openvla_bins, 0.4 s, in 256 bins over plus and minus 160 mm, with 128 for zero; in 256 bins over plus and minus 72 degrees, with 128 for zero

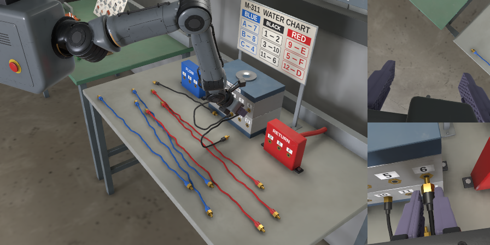R 234 -44 1478, 58 34 74, 57 49 -66, 18. L -650 -682 1699, 1 80 59, 90 26 -36, 94. Base. Camera 1771, -1 -80 -59

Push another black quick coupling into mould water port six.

139 121 133 128 129 127 1 128 128 128 128 128 128 255 128 128 128
